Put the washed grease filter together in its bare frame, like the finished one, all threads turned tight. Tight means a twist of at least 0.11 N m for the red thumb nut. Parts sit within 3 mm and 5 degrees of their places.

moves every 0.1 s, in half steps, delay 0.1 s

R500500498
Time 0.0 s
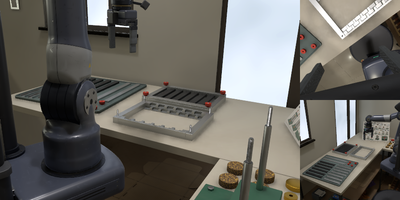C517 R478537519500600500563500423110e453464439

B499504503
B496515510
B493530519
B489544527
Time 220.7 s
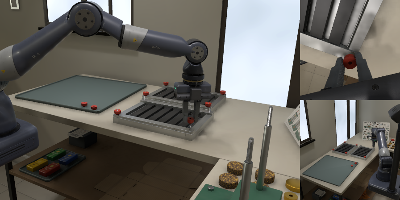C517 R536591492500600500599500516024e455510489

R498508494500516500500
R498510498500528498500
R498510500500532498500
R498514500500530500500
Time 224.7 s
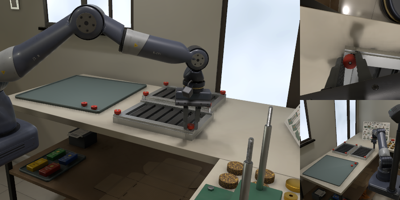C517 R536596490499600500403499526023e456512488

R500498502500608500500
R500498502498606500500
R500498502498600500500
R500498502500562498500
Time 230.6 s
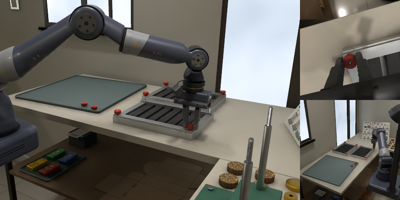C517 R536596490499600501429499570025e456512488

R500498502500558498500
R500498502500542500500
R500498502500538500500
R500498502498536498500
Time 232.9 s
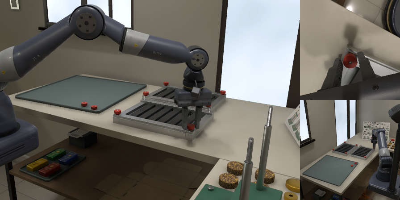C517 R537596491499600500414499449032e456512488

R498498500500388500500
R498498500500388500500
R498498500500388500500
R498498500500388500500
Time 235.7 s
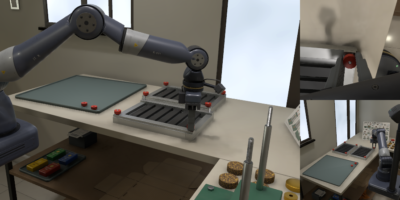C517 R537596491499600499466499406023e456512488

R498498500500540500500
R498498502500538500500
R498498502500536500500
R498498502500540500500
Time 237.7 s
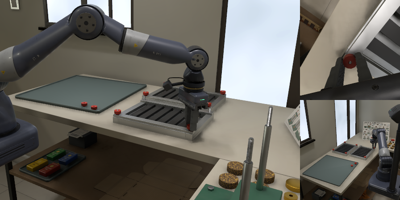C517 R536596491499600501467499594023e456512488

hold
R500496502500452500510
R500496502500406500508
R498498500500390500500
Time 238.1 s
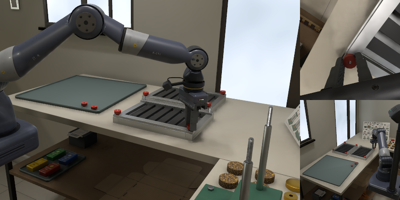C517 R537596491499600501439499579032e456512488

R498500498502390500500
R498500500502388500500
R498498500500388500500
R498498500500388500500
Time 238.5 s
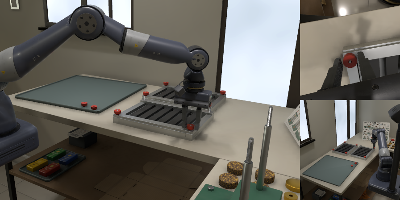C517 R537596491499600500402499519031e456512488

R498498500500388500500
R498498500502388500500
R498498500502388500500
R498498498500386500500
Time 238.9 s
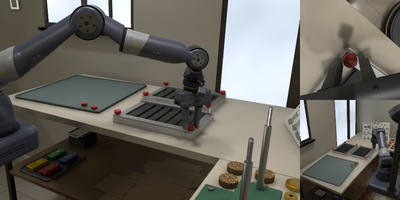C517 R537596491499600500420499440031e456512488

R498498500500388500500
R498498500500388500500
R498498500500388500500
R498498500500390500500
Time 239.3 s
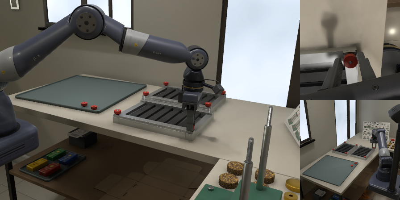C517 R537596491500600499491499400031e456512489

R498498500500390500500
R498498500500386500500
R498498500500386500500
R498498500500390500500
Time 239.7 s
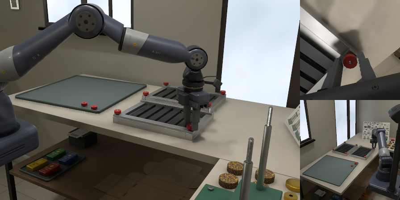C517 R537596491501600499567499426031e456511489

R498498500500388500500
R498498500500388500500
R498498500500388502500
R498498500500388502500
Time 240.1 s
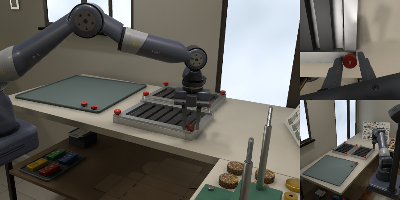C517 R537596491501600500599499510031e456511488

R498500500502404500488
R498498500502482500500
R498498500500564500500
R500498500498604498500
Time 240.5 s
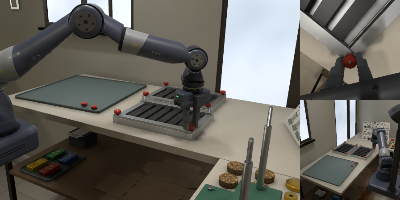C517 R536596491500600501593500536024e456511488

R500498500498612498500
R500498500500612500492
R500498500500614500500
R500498500500610498500
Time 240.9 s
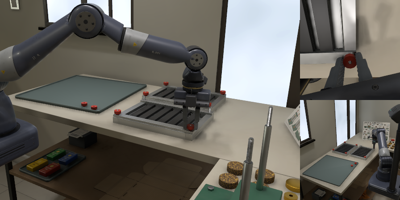C517 R536596491500600500585500447024e456512488

R498498500498610498504
R498498500498612500500
R498496500500612500500
R498496500500612500500
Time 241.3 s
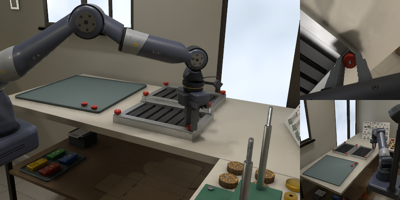C517 R537596491500600499518499402023e456512488

R498496500498610500500
R498496500498612498500
R498496500498612498500
R498496502500610500500
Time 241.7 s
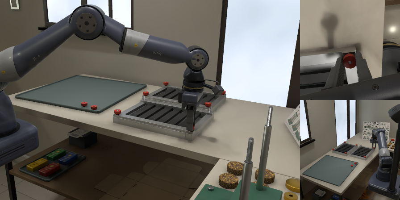C517 R537596491499600499447499415023e456512488

R498496502500610500500
R498496502500614500500
R498496502500612500500
R498496502498612500500
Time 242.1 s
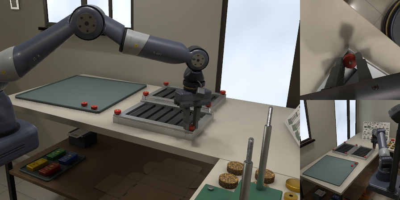C517 R536596490499600500402499481023e456512488

R498496502498612500500
R500496502500612498500
R500496502500612498500
R500496502500612498500
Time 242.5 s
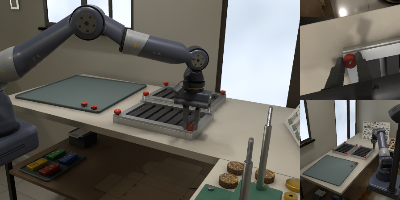C517 R536596491499600501426499568023e456512488

R500496502500604500500
R500496502500566500500
hold
R500496502500504498500
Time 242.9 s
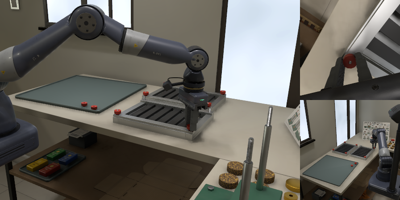C517 R536596491499600501468499595023e456512488

hold
hold
R500496502500452500510
R500496502500406500508
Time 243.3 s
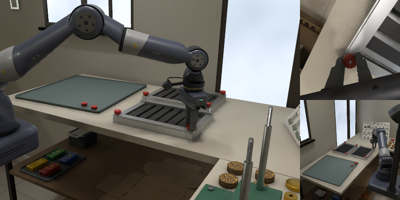C517 R537596491499600501457499590028e456512488

R498498500500388500500
R498500498502388500500
R498500500502390500500
R498498500500388500500
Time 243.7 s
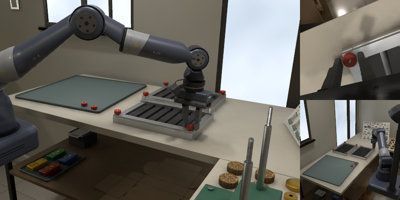C517 R537596491499600501404499529031e457513488

R498498500500388500500
R498498500502390500500
R498498500502390500500
R498498500500388500500
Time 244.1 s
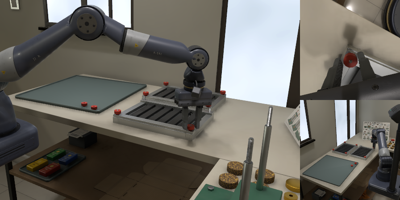C517 R537596491499600500414499449031e456512488

R498498500500388500500
R498498500500388500500
R498498498500388500500
R498498500500388500500
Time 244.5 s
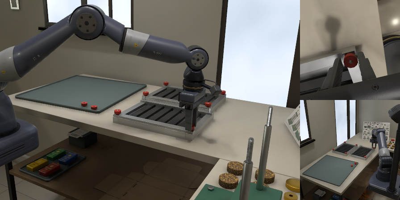C517 R537596491500600499481499402031e456512489

R498498500500390500500
R498498500500388500500
R498498500500388502500
R498498500500390502500
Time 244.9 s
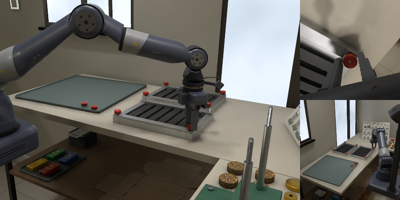C517 R537596491500600499560499420031e456512489

R498500500502390500500
R498498500502388500500
R498498500500386500500
R498498500500388500500
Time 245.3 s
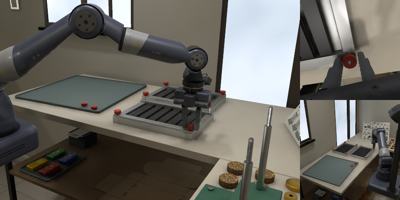C517 R537596491501600500598499479031e456511488

R498498500500388500500
R498498500502404500488
R498498500500480500500
R498498500500564500500
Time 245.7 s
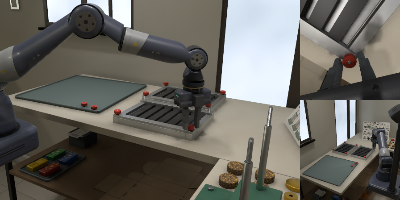C517 R537596491500600500588499548027e456511488

R500498502500604498500
R500498502500612498500
R500498502500614498492
R500498500500614500500
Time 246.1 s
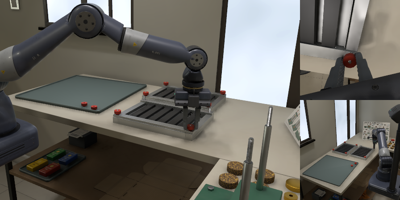C517 R536596491501600500597499476024e456511488

R500498500500614500500
R500498500498614500504
R498498500498614500500
R498498500498612498500
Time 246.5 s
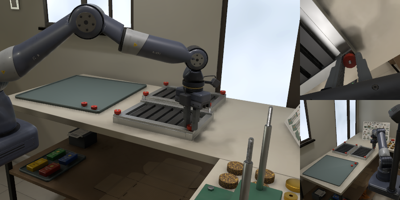C517 R536596491499600499538499408023e456512489

R498498500498612498500
R498498500498612498500
R498498500500612500500
R498498500500612500500
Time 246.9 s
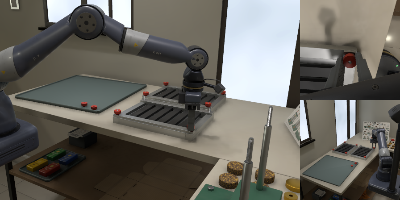C517 R536596491499600499467499406023e456512488

R498498502498612500500
R498498502498612500500
R498498502498614498500
R498498502500612498500
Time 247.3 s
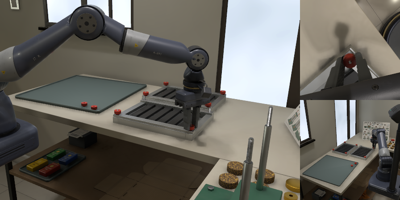C517 R536596491499600500404499471024e456512488

R498496502500612500500
R500496502500612500500
R500496502500612500500
R500496502500612498500
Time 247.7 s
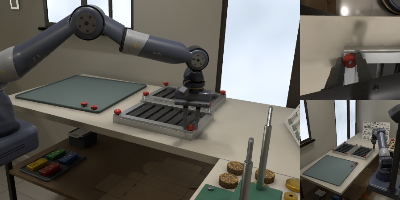C517 R536596491499600500409499542023e456512488

R500496502500612498500
R500496502500604500500
R500496502500566500500
R500496502500524498500
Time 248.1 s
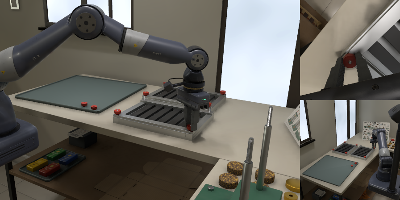C517 R536596491499600501466499594023e456512488

R500496502500504498500
hold
R500496502500492500510
R500496502500456500508
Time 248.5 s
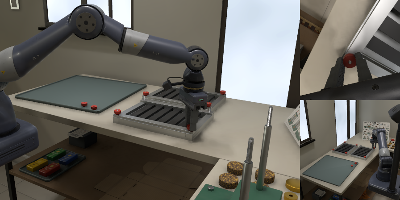C517 R536596491500600501468499595024e456512488

R498498500500416500500
R498500498500396500500
R498498500502392500500
R498498500502394500500
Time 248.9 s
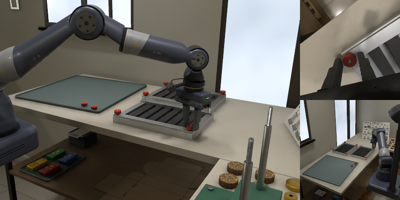C517 R537596491499600500419499559031e457512488

R498498500500394500500
R498498500500394500500
R498498500502394500500
R498498498502394500500
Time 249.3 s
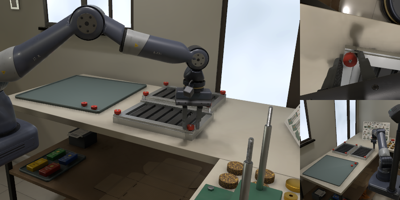C517 R537596491499600500401499484031e456512488

R498498498500394500500
R498498500500392500500
R498498500500394500500
R498498500500394500500
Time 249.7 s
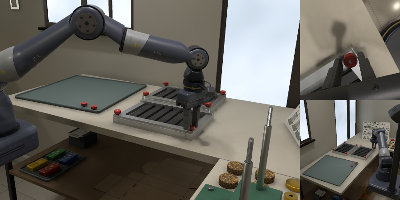C517 R537596491499600499442499418031e456512489

R498498500500394500500
R498498500500392500500
R498498500500392500500
R498498500500394500500
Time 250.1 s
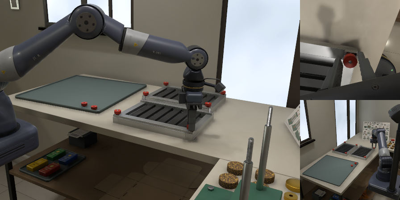C517 R537596491500600499527499404031e456511489

R498498500500408502488
R498498500500476500500
R498500500500552500500
R498500500500590500500
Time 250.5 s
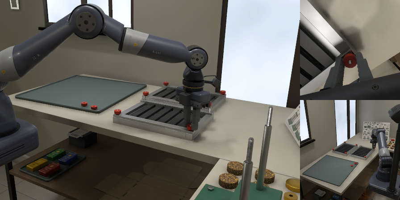C517 R537596491500600499553499415025e456512489

R498500500500598500500
R498500500500598500500
R498500500500598500490
R498500500500598500500
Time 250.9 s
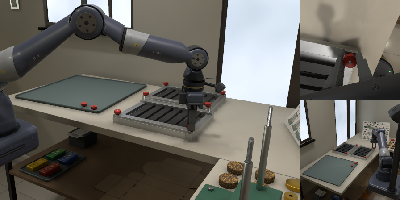C517 R537596491499600499483499401025e456512488

R498500502498598500500
R498500502498598500500
R498500502498590498500
R498498502500556498500
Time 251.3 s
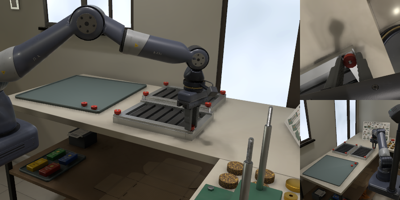C517 R537596490499600499418499443025e456512488

R498498502500520500500
hold
hold
R498498502500540500500
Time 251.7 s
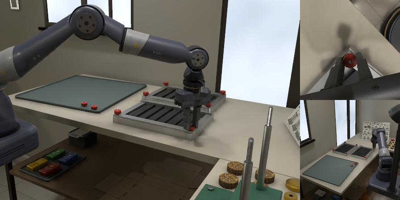C517 R537596490499600499413499451025e456512488

R498498502500576500500
R498498502500566500500
R498498502500542500500
R498498502500532500500
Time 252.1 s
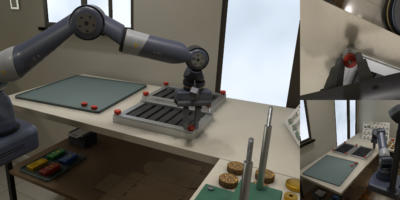C517 R536596490499600500400499493025e456512488

R498498504500530500500
R498498504500528500500
R500498502500528500500
R500498502500528500500
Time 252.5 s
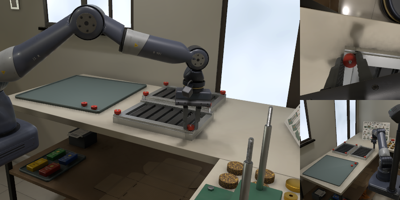C517 R536596491499600500401499515025e456512488

R500498500500528498500
R498498500500528498500
R498498500500530500500
R498498500500528500504
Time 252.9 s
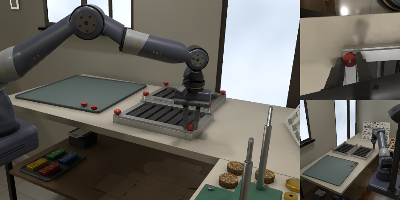C517 R537596491499600500406499533024e456512488

R498498500500528500500
R498498500500530500500
R498498500500528500500
R498498500500498500500
